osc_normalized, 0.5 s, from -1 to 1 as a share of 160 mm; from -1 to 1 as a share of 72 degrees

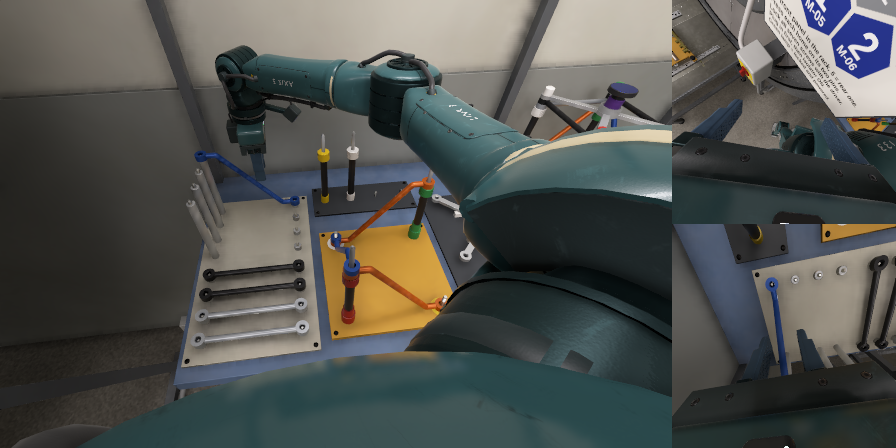R 606 -295 130, -2 2 -100, -85 52 3, 36. L 108 322 525, 54 -2 -84, 9 -99 8, 110. Base. Head -42 48. Camera 88 -52 559, 50 -45 -74, -67 -74 0

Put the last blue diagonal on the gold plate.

[0.041, 0.005, -0.090, -0.005, -0.002, -0.038, 0.35, 0.000, 0.000, 0.000, 0.000, 0.000, 0.000, -1.00, 0.000, 0.000, 0.000, 0.000, 0.000]
